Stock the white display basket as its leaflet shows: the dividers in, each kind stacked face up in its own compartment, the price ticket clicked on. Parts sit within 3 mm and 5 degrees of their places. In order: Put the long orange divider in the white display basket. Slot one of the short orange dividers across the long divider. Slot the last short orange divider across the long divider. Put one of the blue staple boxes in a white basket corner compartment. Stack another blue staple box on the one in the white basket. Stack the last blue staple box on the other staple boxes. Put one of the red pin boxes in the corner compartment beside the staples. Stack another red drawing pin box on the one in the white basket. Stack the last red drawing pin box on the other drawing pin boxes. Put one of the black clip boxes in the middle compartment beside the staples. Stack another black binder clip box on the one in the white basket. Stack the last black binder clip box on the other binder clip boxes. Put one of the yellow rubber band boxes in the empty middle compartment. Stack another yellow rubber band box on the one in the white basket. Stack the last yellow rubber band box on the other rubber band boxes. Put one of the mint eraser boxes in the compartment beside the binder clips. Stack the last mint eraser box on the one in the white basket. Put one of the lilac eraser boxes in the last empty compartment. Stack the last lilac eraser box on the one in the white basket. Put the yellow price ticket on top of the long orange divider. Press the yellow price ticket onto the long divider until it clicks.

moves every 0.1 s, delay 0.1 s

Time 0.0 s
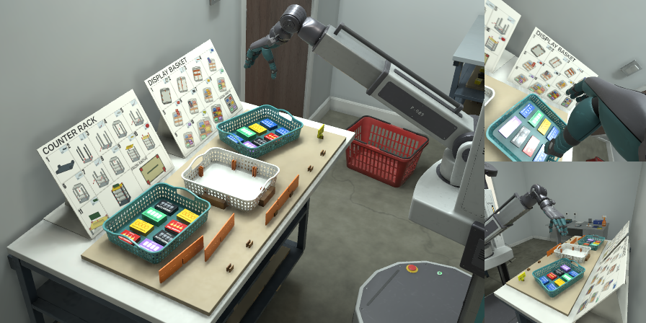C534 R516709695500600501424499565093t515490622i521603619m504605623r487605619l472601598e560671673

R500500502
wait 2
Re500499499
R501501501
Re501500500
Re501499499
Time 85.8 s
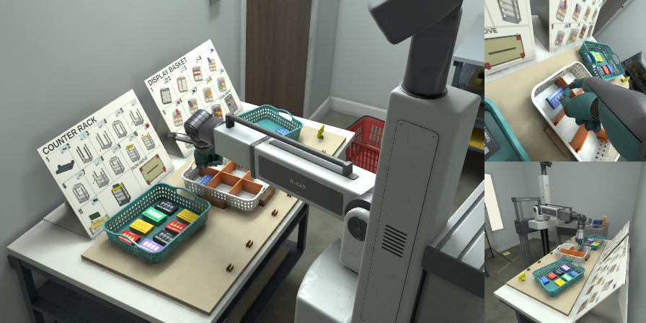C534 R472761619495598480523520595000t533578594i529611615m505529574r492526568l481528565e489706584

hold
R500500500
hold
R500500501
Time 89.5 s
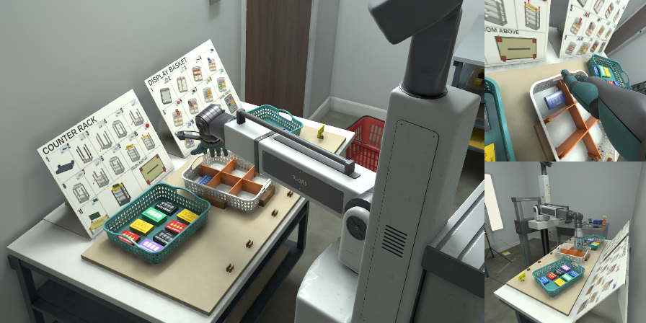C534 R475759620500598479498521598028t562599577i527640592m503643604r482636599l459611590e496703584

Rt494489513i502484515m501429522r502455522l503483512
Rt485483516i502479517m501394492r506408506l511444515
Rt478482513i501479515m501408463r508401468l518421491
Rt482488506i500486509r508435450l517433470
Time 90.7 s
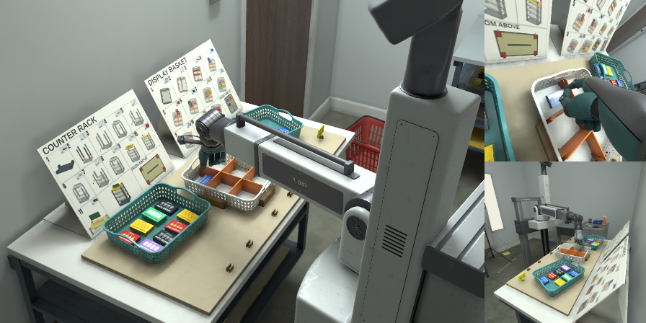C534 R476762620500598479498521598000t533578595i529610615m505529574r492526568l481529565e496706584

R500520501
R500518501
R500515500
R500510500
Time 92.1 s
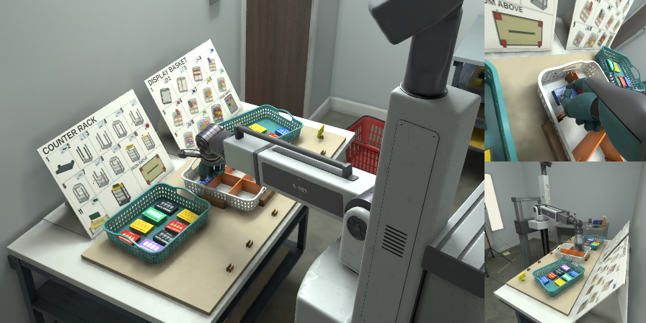C534 R475773619500598480498520598000t532578595i529613614m505529574r492526568l481529565e495715583

R497502496i500495502
hold
R499502499i500494503
R500501499
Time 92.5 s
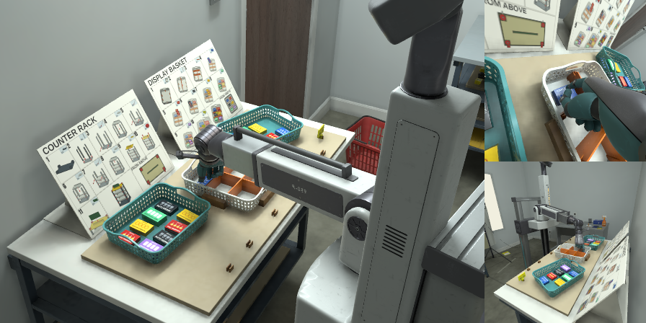C534 R474773617500598481498519598000t532578595i528612615m505529574r492526568l481529565e495715582

R500499500i500494503
R500495500i500494502
R500493500i500495502
R500495501i501500500
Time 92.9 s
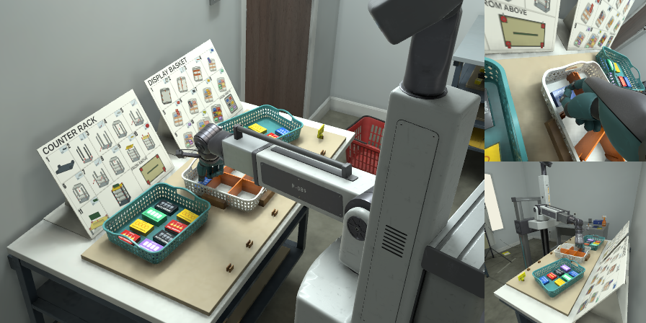C534 R474772617500598480498520598000t532578595i528607617m505529574r492526568l481529565e495714582

R500498501i500503499
Ri500504498
hold
R499498501
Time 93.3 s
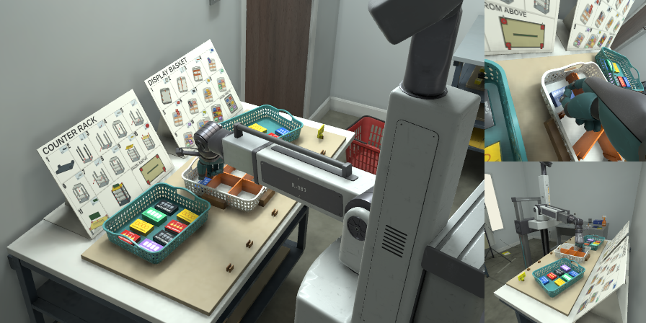C534 R474771617500598479498521598000t532578595i529609616m505529574r492526568l481529565e495713582

R499488501
R500477501
R500473500
R500476500
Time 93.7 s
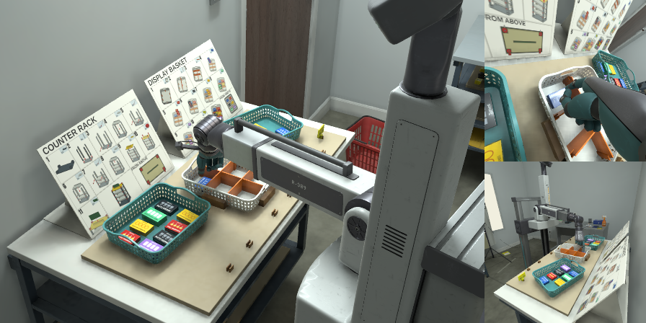C534 R474764617500598479498521598000t532578595i529610616m505529574r492526568l481529565e495708582

R500486501
hold
hold
hold
hold
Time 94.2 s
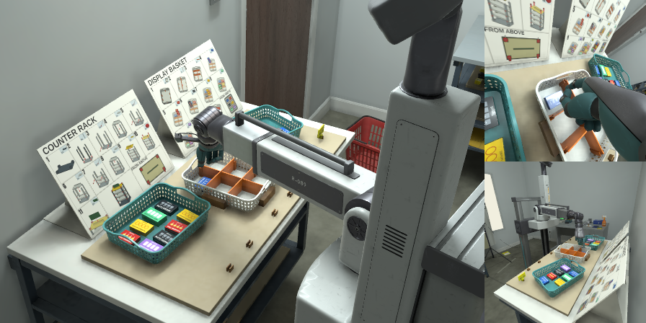C534 R474759617500598479498521598000t532578595i529610616m505529574r492526568l481529565e495703582

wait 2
Rt500493507i498499501m500500501
Rt497470523i494497502m501502504r499501501l501500500
Rt491440529i491495503m501504509r500501502l501501502
Rt488432521i490494502m501504508r500503506l501502504
Rt487445507i493496501m500504507r499505509
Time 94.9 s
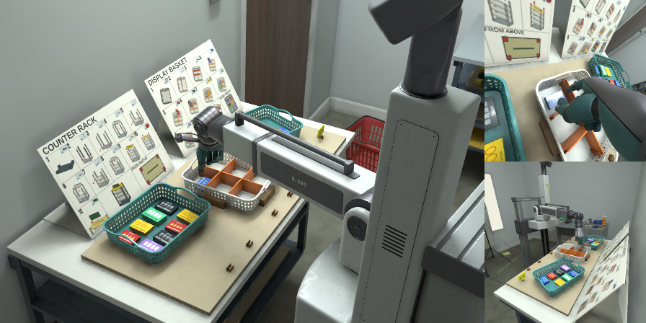C534 R474759617500598479498521598003t530551616i523608617m506531578r492526569l481529565e495703582

Rt490464498m500504505r499504507
Rl501501501
Rl501502502
R500499501t499499499i499498501
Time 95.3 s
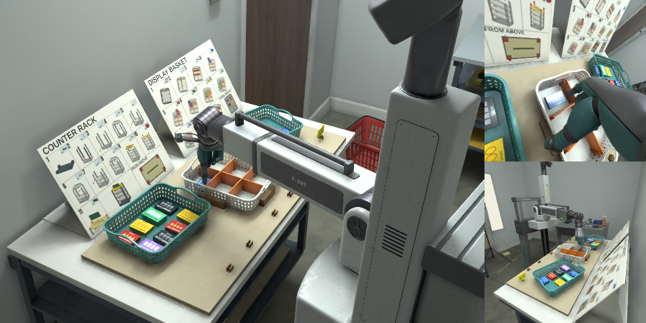C534 R474759617500598479498521598062t516493623i516604618m506536586r491531578l482531569e495703582

R501494501t499504500i499495502
R503488504500501500500t499508499i499492502
R510484515501504500500t500510500i500491503
R518484527501508501500t500511500i500491502
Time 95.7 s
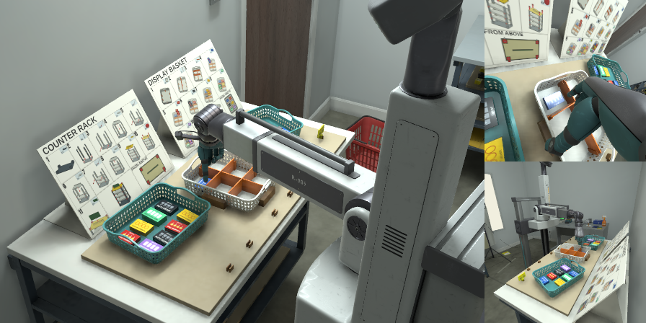C534 R475756618500598479498521598057t515495622i515599620m506536587r491531578l482532570e495701582

R525490536502510502500t500511500i500493502
R529497542503511502500t500510500i500492502
R531500545503512501500t500509500i500491501
R532501545503513501500t500507500i500489501
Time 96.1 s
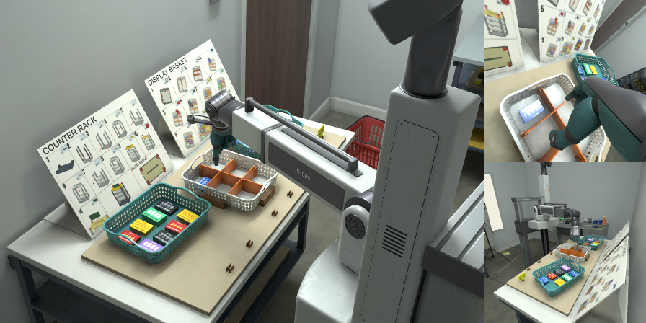C534 R485752632495598482511518598039t515508622i515589622m506536587r491531578l482532570e502697593

R532501545503513501500t500505500i500489500
R532502545504513501500t500504500i500496500
R532502545504512500500t500504500i500499500
R531501544504512500500t500505500i500498500
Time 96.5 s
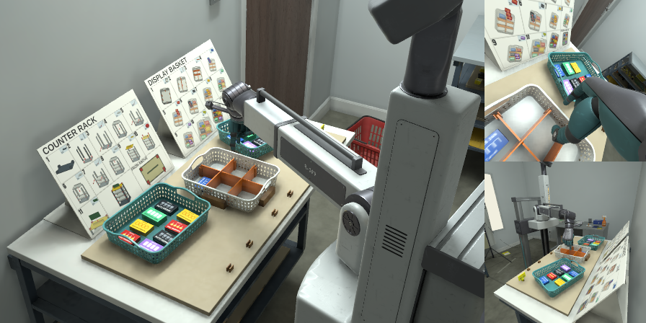C534 R499752652490599488530515594025t515516622i515576623m506536587r491531578l482532570e511698608

R531501544504513500500t500498500i500494500r500500499
R531501544504513500500i499502500
R531501545504512500500t500499500i499500500
R531502545504512500500i500499500
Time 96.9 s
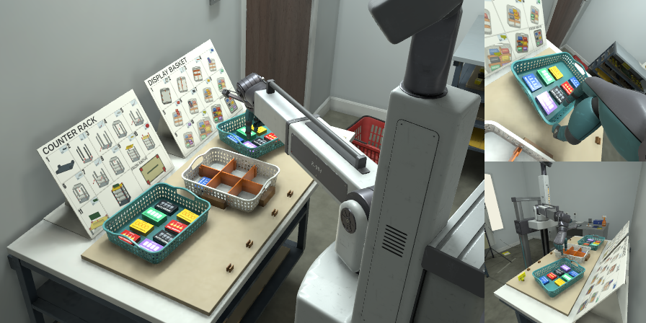C534 R513752671488599494547511588023t515517622i515574623m506536587r491531578l482532570e519699624

R531502544504513500500t500505500i500498500
R530501544504513500500
R530502544504512499500
R529504542503512499500
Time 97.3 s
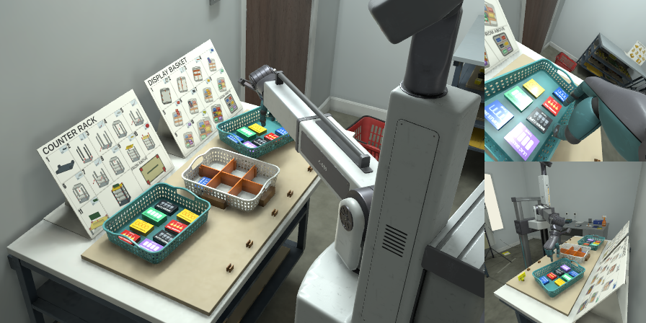C534 R527753690487599502562507578020t515520622i515574623m506536587r491531578l482532570e526701642

R525506536503511499500
R520508529503508499500
R513507520502505499500
R507505512502503500500
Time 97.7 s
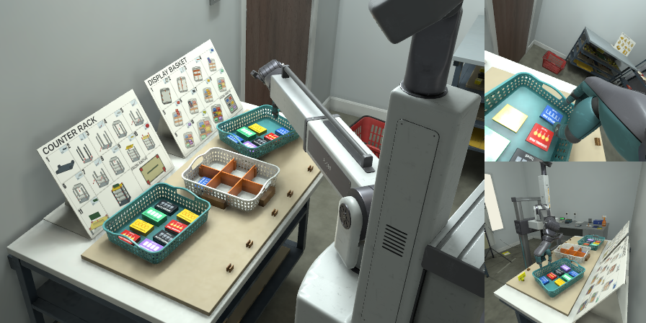C534 R538755706489599507574504568019t515521622i515574623m506536587r491531578l482532570e532704657

R502503505501502500500
R500501501
hold
hold
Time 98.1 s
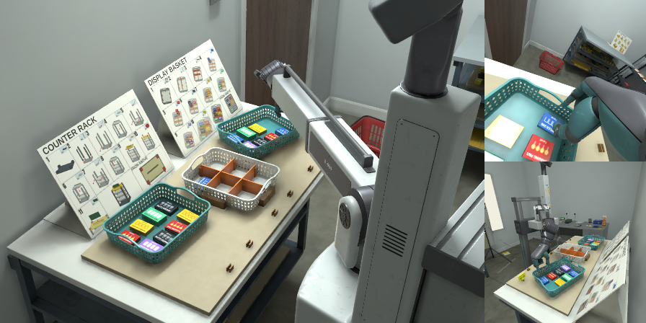C534 R540757709489599509576503565019t515521622i515574623m506536587r491531578l482532570e533706660

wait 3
R499500499
hold
hold
R499500500
hold
R499501500
R499506501
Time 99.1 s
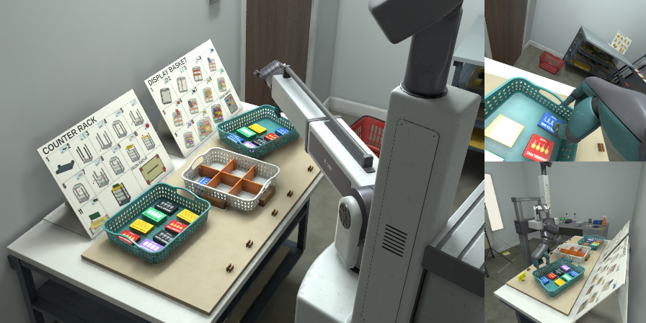C534 R540757709489599509576503565019t515521622i515574623m506536587r491531578l482532570e533706660

R498513501
R498523501
R498531502
R498534502
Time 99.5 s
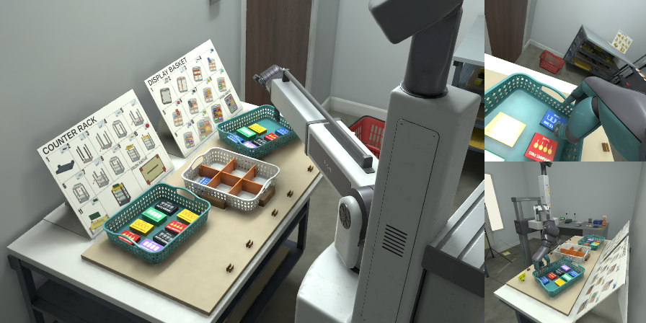C534 R540761709489599509576503565019t515521622i515574623m506536587r491531578l482532570e532711660

R498531501
R499524500
R500514500
R500507499
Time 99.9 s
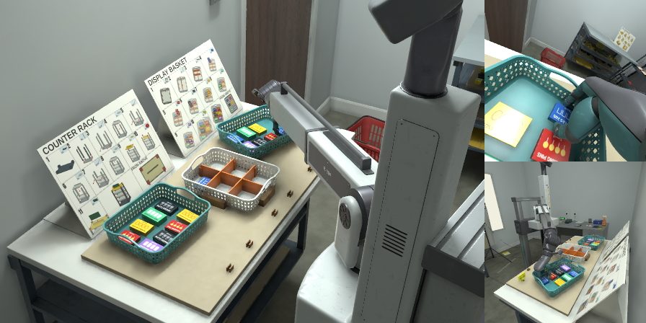C534 R539776710489599509576503565019t515521622i515574623m506536586r491531578l482532570e532722661

hold
Rm500501501
hold
Rt500501500i500494500
Rt499504500i500490500
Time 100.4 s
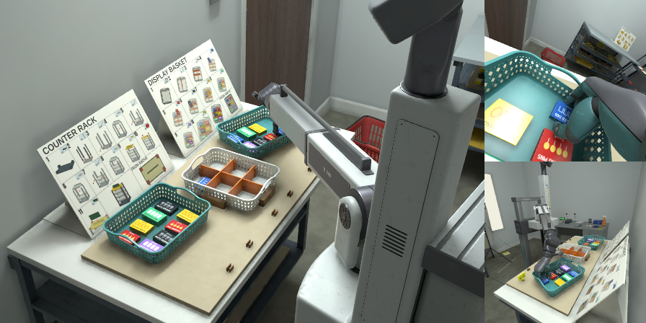C534 R539777710489599509576503565018t515522622i515574623m506536586r491531578l482532570e532724661

Rt499505500i500493500
Rt500506498i501492499m500500499
R500501501t501512497i502487498m500499496r500499496l501500497
Rt501517495i503482497m500498496l501499496
Rm500498496r500499496l502499496
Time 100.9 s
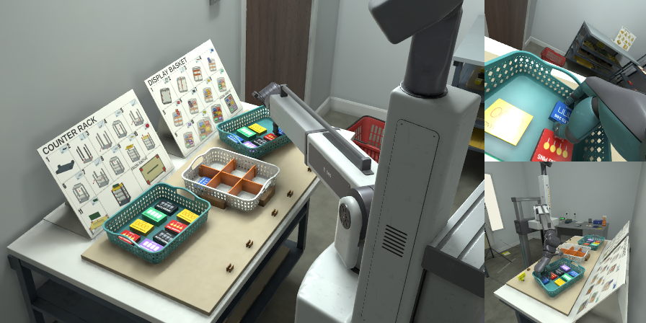C534 R539777710489599509576503565016t515521622i515570623m506536585r491531578l482532569e532724661

Rt501517496i502484497m500498496r500499496l502500496
R499500500m500499496r500499496l501500496
Rm500499496r500499496l501499496
Rm500499496r500499496l500499496
